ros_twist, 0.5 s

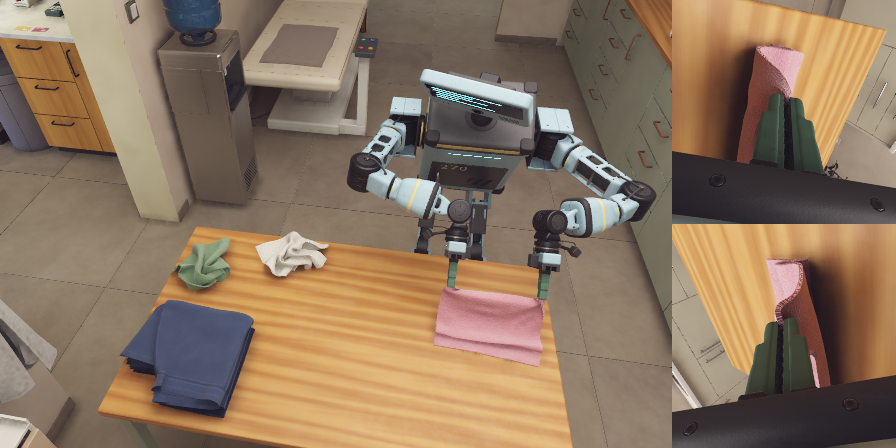R 636 -56 921, 69 0 -72, -72 1 -69, 2. L 639 197 921, 69 1 -72, 72 -1 69, 3. Base. Camera 1588 -226 2033, -71 -12 -69, -17 99 0

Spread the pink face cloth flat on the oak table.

right_twist: {linear: {x: -0.099, y: 0.000, z: -0.071}, angular: {x: 0.02, y: 0.09, z: 0.00}}
right_gripper: {position: 0.000}
left_twist: {linear: {x: -0.099, y: -0.001, z: -0.071}, angular: {x: 0.00, y: 0.09, z: 0.00}}
left_gripper: {position: 0.000}
cmd_vel: {linear: {x: 0.000, y: 0.000}, angular: {z: 0.000}}
